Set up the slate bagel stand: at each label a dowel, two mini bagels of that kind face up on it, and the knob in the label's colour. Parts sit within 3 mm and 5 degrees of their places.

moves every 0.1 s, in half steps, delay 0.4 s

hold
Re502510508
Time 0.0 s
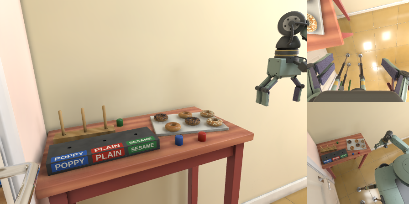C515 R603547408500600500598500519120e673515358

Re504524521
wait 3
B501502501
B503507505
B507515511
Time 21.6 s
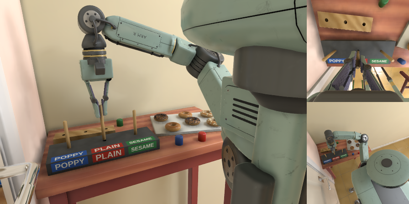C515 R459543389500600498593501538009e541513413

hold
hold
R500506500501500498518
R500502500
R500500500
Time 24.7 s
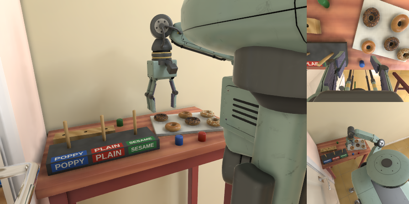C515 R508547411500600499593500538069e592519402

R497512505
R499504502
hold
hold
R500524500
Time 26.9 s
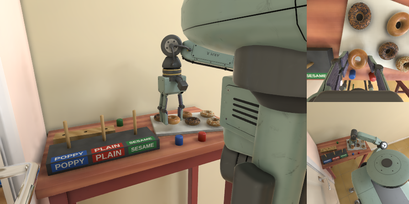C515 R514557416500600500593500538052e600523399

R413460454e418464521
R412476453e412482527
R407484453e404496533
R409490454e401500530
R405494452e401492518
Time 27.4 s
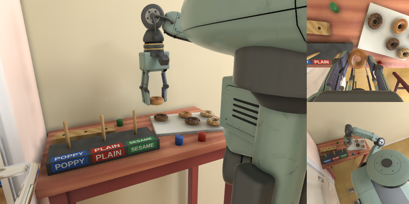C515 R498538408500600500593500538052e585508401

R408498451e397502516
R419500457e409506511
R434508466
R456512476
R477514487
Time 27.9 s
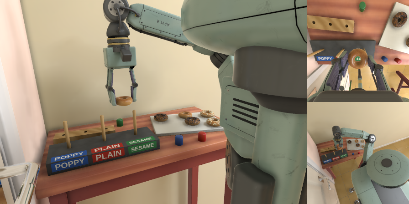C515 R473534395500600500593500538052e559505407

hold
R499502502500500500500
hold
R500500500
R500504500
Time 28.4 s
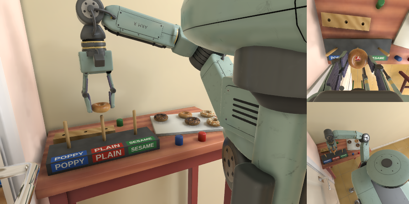C515 R460537388500600500593500538052e543505408

R500512500
R500524500
R500538500
R500548500
R500558500
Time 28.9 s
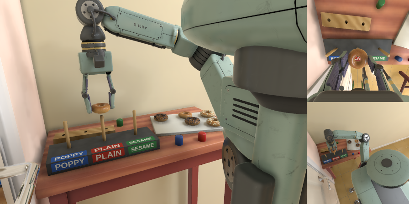C515 R460537388500600500593500538052e542506409

R500564500
R503560499
R502550501
R500536500
R500526500500500500517
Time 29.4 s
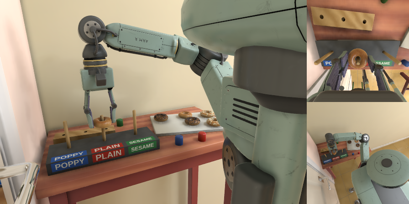C515 R460550388500600500593500538052e544510411

R501514498
hold
hold
hold
hold
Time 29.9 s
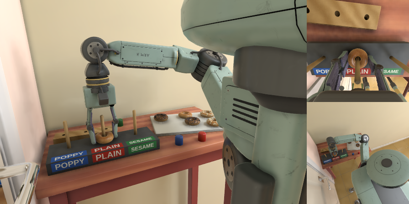C515 R460561388500600500593500538055e545516414

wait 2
R500480500
R499456502
R501432503e500468484
R506418506e502462480
R518410517e511466481
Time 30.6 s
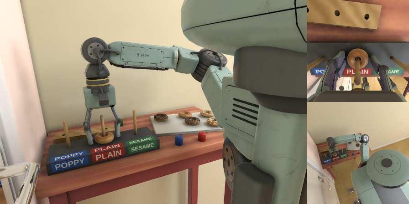C515 R460561388500600500593500538069e545516414

R530418533
R548454554
R564496570
R573522579
R571526578
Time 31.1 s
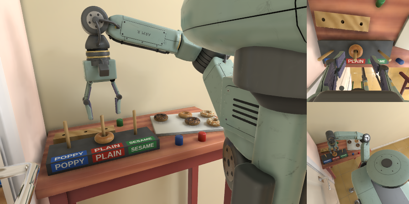C515 R462540391500600500593500538069e545508410

R572528576
R572528576e570528498
R570528576e571504482
R571526578e568504481
R568526575e554520489
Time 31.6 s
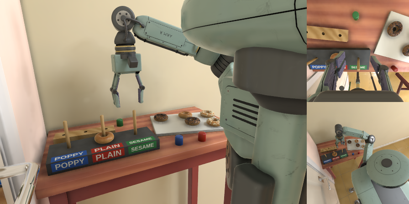C515 R480541410500600500593500538069e561514412

R567530576e552516485
R553536566e540502481
R535538552e526506489
R516538534
R501532519
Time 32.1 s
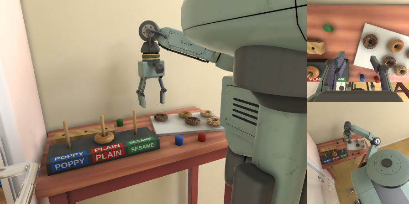C515 R499548431500600500593500538069e579519409

R496520507
R498512503
hold
hold
hold
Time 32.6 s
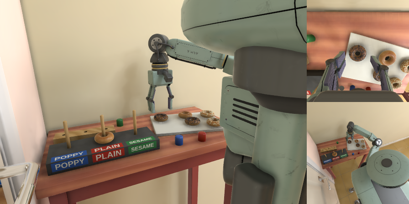C515 R506558441500600500593500538069e585522408

R500522500
R499544497499500502483
R501546498
R500530500
R500516500
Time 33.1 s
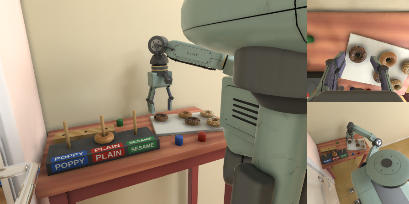C515 R506559442500600500593500538069e585523408

hold
R500502500
hold
R500498500
R498482499
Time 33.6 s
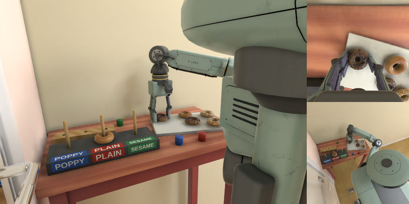C515 R505567441500600500593500538052e587528409

R494464494
R474452477
R453452458
R439454445
R432456437
R429458433
R428460435e441458499
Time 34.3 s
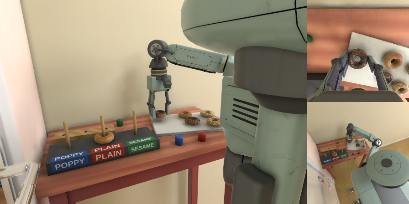C515 R503561439499600500593501537052e585524409

R427462434
R426464431
R427466434500500500500
R428464435e419490505
R428466432e416494504
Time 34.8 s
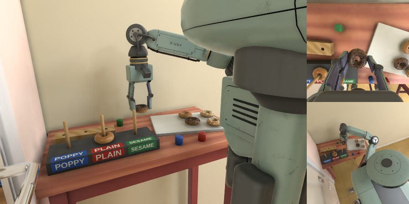C515 R485549423500600500593500538052e571514410

R427470434
R425470433e415488489
R422470430e406500492
R422478430
R428486432
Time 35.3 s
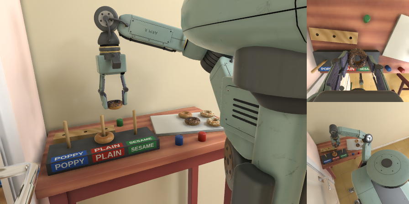C515 R465539404500600500593500538052e550508410

R436500442
R448512453
R467520473
R486520488
R497514496
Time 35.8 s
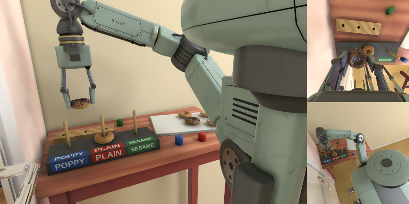C515 R444532385500600500593500538052e526505405

hold
hold
hold
R500512500
R500526500
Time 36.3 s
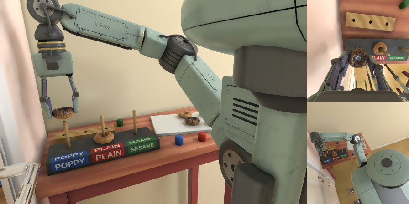C515 R436537378500600500593500538052e518505403

R500540500
R500548500
R500558500
R501564503
R502560501
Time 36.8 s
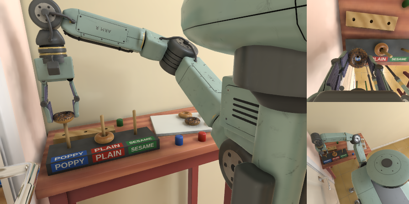C515 R436540378500600500593500538052e519507404

R500552500
R500538500
R500524500500500500517
R500512500
hold
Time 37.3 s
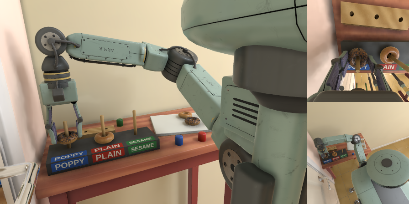C515 R437556378500600500593500538052e520513408

hold
hold
hold
hold
hold
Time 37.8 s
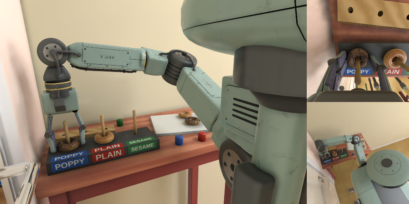C515 R436561378500600500593500538068e520516409

R500480500
R502458501
R503436502
R504420505
R517408511e512458479
R530414521
R552446538
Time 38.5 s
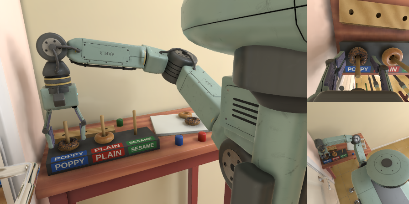C515 R437556378500600500593500538069e520514409

R572482551
R582506559
R585514561
R585516561
R584518558
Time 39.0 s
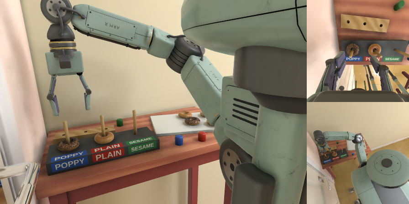C515 R444536383500600500593500538069e526506406

R586518555
R590518552e589526504
R590516548
R592516544e595514486
R594516541e597502474
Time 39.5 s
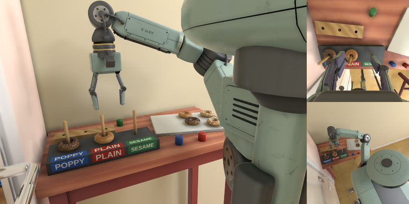C515 R466539399499600500593501538069e549512412

R598516538e597508469
R597516535e594502458
R594516532e588506457
R596516528e584506453
R597516527e580504446
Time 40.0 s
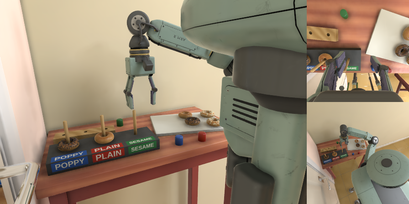C515 R491543412499600500593500538069e575517410

R599516528e579498436
R595518527e566500438
R577528527e549514456
R556536527e536526476
R525536521
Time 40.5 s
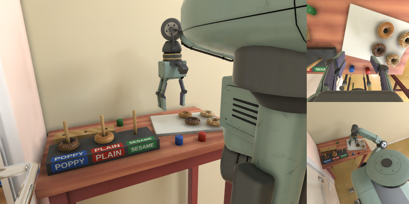C515 R518548421499600500593500538069e600519397

R506532515
R496522507
R496512503
R499504502
hold
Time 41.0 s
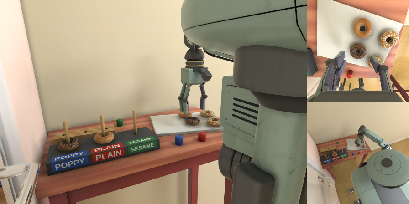C515 R536555427499600500593500538069e612524388

hold
R498522499e503492490
R498544499500500500483e506488485
R500542500e509496489
R500530500e505502496
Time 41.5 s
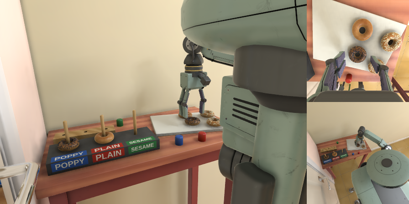C515 R536559429500600500593500538069e612525389

R500516500e503506499
hold
R500502500
hold
hold
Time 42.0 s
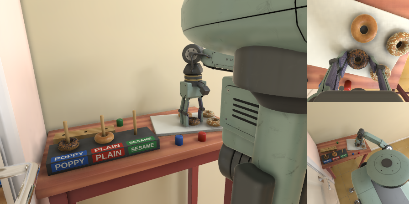C515 R535567429500600500593500538056e613524386

hold
R500482500
R497460498
R486440492
R471428486
R452430476
R433436465e453446515
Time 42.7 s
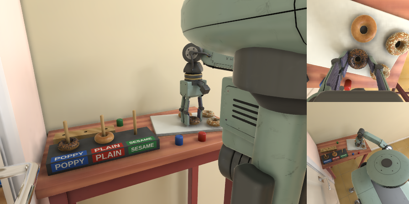C515 R535565429500600500593500538052e613524386

R421450461e445448517
R415458460e440470533
R414468457e435488544
R411472455e430482539
R411476455e426492543
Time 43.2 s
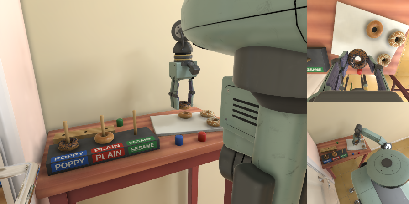C515 R523547422500600500593500538052e605513389

R409478454e419494542
R408484456e412502543
R409486454e412492531
R409486454e408494526
R408486451e402498524
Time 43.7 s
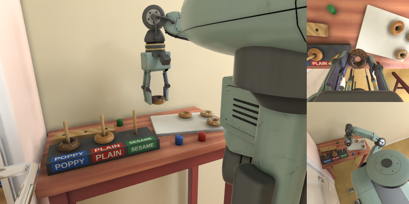C515 R499539410500600500593500538052e586507399

R407490453e404496513
R410490457e400504511
R409490454e400502504
R407494453
R409496454e402500487
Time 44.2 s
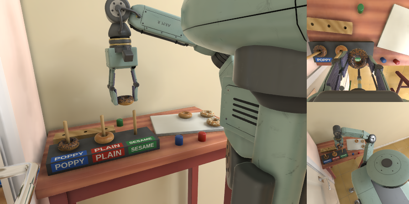C515 R474535397501600500593500538052e560505407

R412500456e401516489
R419508460
R435512469
R459516479
R480518491
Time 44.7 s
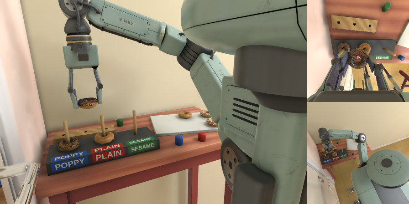C515 R449533385501600500593499538052e533505407

hold
hold
R500500500
hold
R500502500
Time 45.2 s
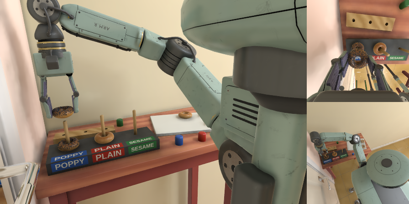C515 R436537378500600500593500538052e517507403

R502514501
R502528501
R500544500
R500554500
R500558500
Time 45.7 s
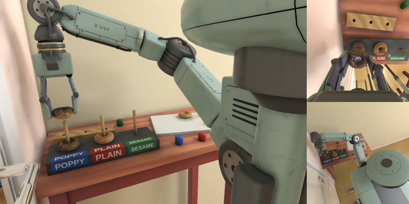C515 R436537378500600500593500538052e517507403

R500556500
R502544501
R502530501500500500517
R500514500
hold
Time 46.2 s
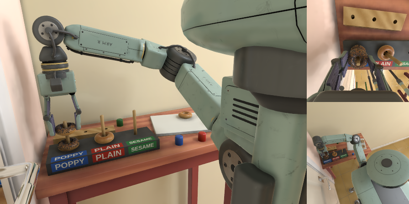C515 R436550378500600500593500538052e518512407

hold
hold
hold
hold
hold
